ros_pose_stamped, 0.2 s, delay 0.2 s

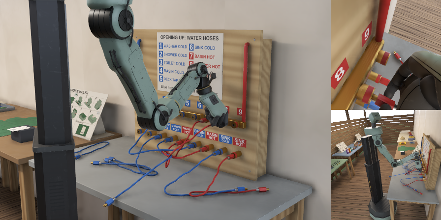R 577 338 243, 8 45 -89, 46 -81 -37, 3, tips 22 39 129, 24 70 131, 8 54 76, -14 52 67. Base. Camera -116 -1353 683, 26 95 -20, 96 -26 -1
pose: {position: {x: 0.5767, y: 0.3383, z: 0.2426}, orientation: {x: -0.947, y: -0.220, z: -0.090, w: 0.217}}
gripper: {position: 0.0032}
thumb: {thumb_x: 0.0216, thumb_y: 0.0395, thumb_z: 0.1288}
index: {index_x: 0.0241, index_y: 0.0698, index_z: 0.1312}
middle: {middle_x: 0.0078, middle_y: 0.0537, middle_z: 0.0755}
ring: {ring_x: -0.0136, ring_y: 0.0517, ring_z: 0.0669}
base: {forward: 0.0000, left: 0.0000, turn_left: 0.000}

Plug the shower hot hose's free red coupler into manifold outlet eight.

pose: {position: {x: 0.5841, y: 0.3427, z: 0.2475}, orientation: {x: -0.946, y: -0.225, z: -0.093, w: 0.215}}
gripper: {position: 0.0000}
thumb: {thumb_x: 0.0252, thumb_y: 0.0614, thumb_z: 0.1171}
index: {index_x: 0.0297, index_y: 0.0466, index_z: 0.1140}
middle: {middle_x: 0.0078, middle_y: 0.0537, middle_z: 0.0756}
ring: {ring_x: -0.0136, ring_y: 0.0516, ring_z: 0.0669}
